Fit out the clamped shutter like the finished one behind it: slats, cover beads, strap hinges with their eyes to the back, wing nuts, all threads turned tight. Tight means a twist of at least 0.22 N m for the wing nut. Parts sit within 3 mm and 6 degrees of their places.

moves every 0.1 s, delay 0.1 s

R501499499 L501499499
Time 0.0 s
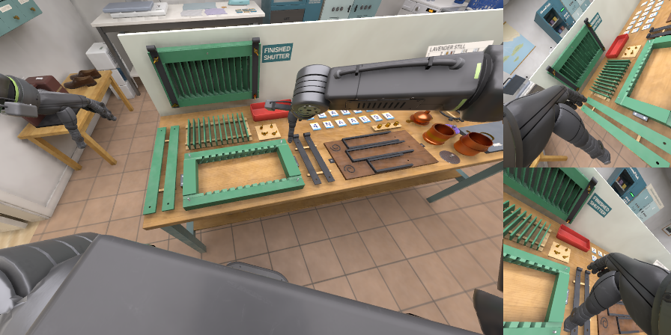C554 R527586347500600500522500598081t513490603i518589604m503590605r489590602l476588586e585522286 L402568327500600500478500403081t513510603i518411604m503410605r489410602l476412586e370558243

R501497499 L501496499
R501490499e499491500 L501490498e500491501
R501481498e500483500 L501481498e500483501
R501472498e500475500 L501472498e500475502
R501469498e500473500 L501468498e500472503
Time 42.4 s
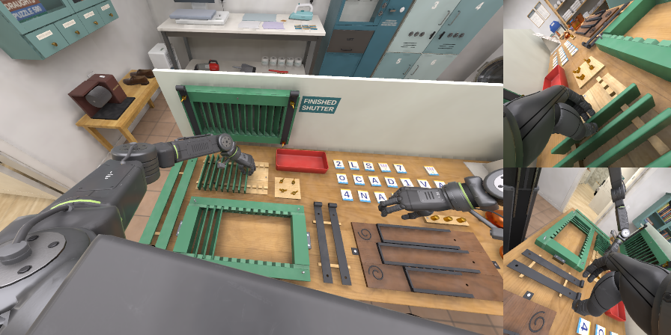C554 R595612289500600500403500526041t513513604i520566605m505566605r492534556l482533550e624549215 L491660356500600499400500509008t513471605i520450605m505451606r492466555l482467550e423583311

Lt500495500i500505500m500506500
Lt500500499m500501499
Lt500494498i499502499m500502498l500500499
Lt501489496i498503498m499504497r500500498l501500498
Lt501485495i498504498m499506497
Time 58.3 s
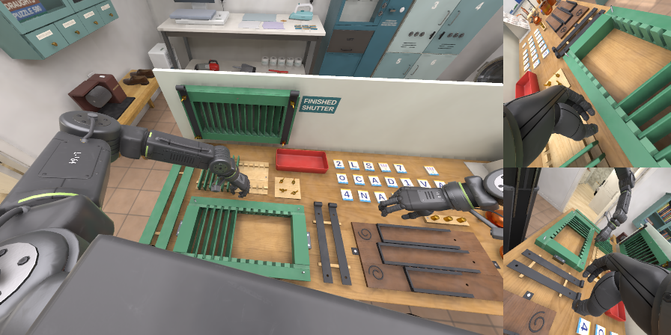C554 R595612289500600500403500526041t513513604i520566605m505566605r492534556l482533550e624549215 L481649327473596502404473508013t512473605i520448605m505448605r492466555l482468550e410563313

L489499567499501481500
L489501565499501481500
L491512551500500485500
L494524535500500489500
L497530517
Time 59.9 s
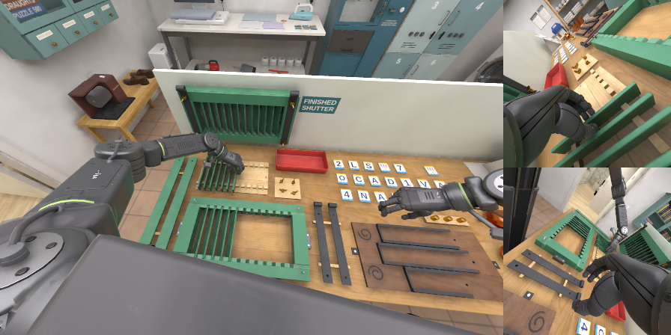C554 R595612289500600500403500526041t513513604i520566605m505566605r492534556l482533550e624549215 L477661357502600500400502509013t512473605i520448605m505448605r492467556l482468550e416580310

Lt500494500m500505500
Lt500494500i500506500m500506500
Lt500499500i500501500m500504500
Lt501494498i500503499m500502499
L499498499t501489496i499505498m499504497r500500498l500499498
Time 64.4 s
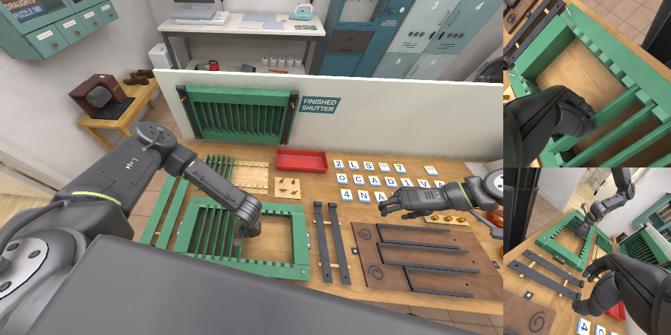C554 R595612289500600500403500526041t513513604i520566605m505566605r492534556l482533550e624549215 L487661289444583504417444505002t513468605i520453606m506453605r491464547l482465542e434575318

hold
hold
Lt501490497i499505498m499505498
Lt500496499i500502499m500502499
Lt500501500i500499500m500499500
Lt500501500i500498500
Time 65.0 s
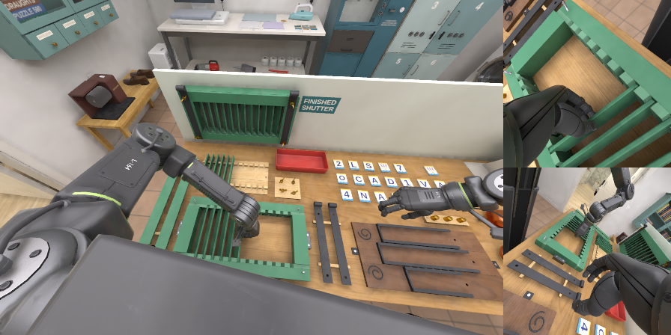C554 R595612289500600500403500526041t513513604i520566605m505566605r492534556l482533550e624549215 L486662289444583504417444505003t512469605i520453606m506453605r491464547l482465542e433575318

Lt500502500i500498500m500498500
Lt500502500i500497500m500497500
Lt500504500i500496500m500496500
Lt500503500r500501501l500500501
Lr500502503l501502502
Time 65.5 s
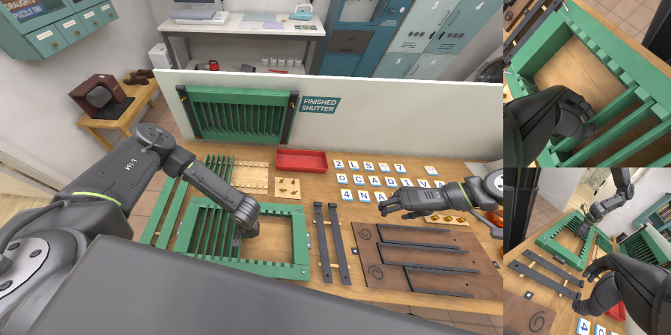C554 R595612289500600500403500526041t513513604i520566605m505566605r492534556l482533550e624549215 L486662289444583504417444505011t512473605i520449606m506449606r491464547l482465542e433575318

Lr500501505l500501504
L500498500r500501504l500501503
L506489499
L513478499500500499500r500500502l501501504
L514468504500500498500
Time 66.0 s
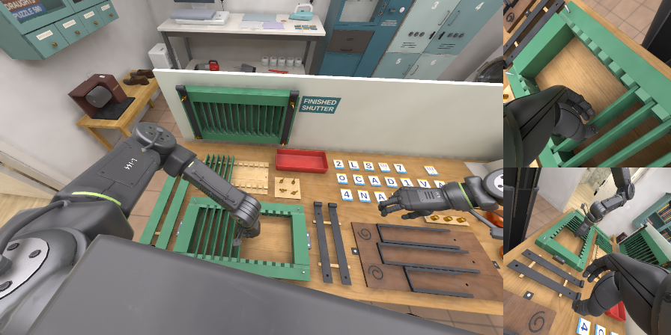C554 R595612289500600500403500526041t513513604i520566605m505566605r492534556l482533550e624549215 L488660289444583504417444505014t512474605i520448606m506448606r492466552l482467546e434575318

L509465513500500496500r500500502e496473508
L497473530499500492500r500500502l500500501e476473503
L487485545499500489500e460475498
L480495556499500486500r500500502e452480492
L478498560499501485500r500500501
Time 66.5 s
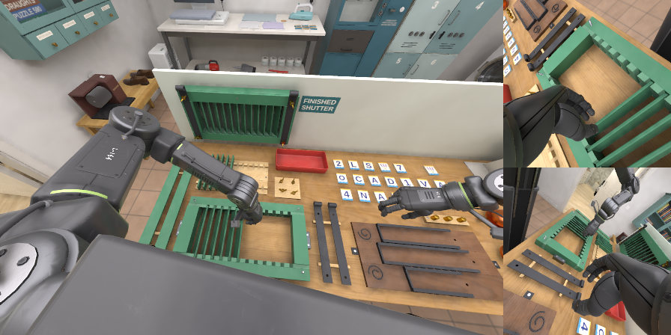C554 R595612289500600500403500526041t513513604i520566605m505566605r492534556l482533550e624549215 L489649300453588503412453506014t512474605i520448606m506448606r492466555l482468550e428565320

L479499561499501485500
L479499561499501485500
L479499561500500485500
L478499561500500484500
L478499560500501484500
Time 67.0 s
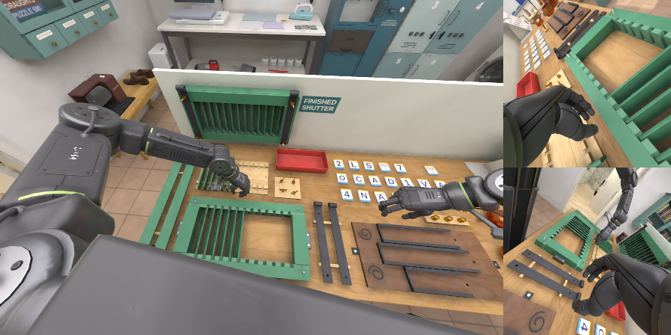C554 R595612289500600500403500526041t513513604i520566605m505566605r492534556l482533550e624549215 L481649327474597501404474508014t512474605i520448606m506448606r492466555l482468550e411559315

L478499560500501484500
L478499560500501485500
L480502557500501485500
L485513543500501488500
L490525527500500492500
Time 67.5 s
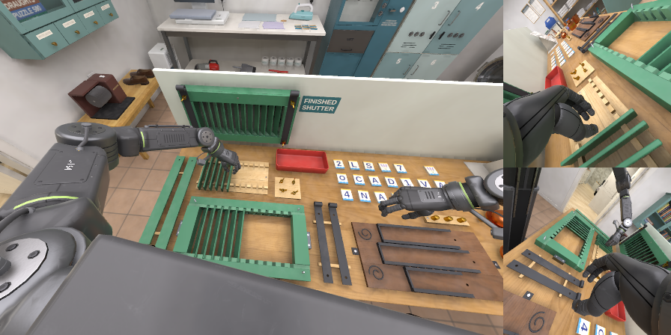C554 R596612289500600500403500526041t513513604i520566605m505566605r492534556l482533550e625549215 L473649353497600500400497509014t512474605i520448606m506448606r492466555l482468550e407567310

L496530512e520523502
L499527503
L500517498
hold
L500502498
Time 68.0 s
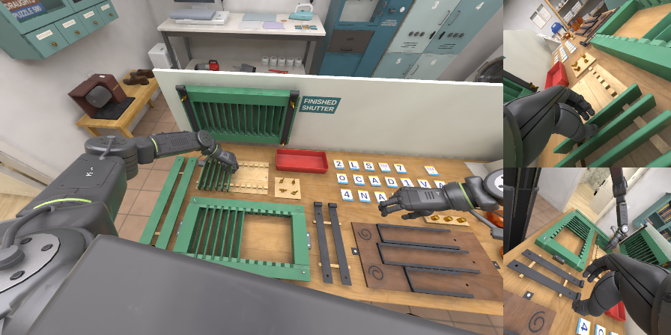C554 R595612289500600500403500526041t513513604i520566605m505566605r492534556l482533550e624549215 L471660358501600499400501508014t512474605i520448606m506448606r492466555l482468550e413577310

hold
hold
Lt500496500i500504500m499504500
Lt500493500i500506500m499506500
Li500506500
Lt500493500i500506500m500506500
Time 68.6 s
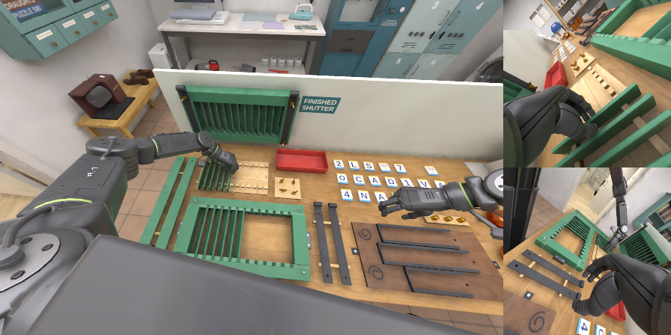C554 R595612289500600500403500526041t513513604i520566605m505566605r492534556l482533550e625549215 L471660358501600500400501508008t512471605i520450606m505450606r492466555l482468550e414577310

Lt501497499i500504499m500502499
Lt501492497i499504498m500503498
L499497499t502487495i498505498m500505497r500500498l500499498
L499486499t502485494i498506497m500506497l501500498
L500473498r500500497
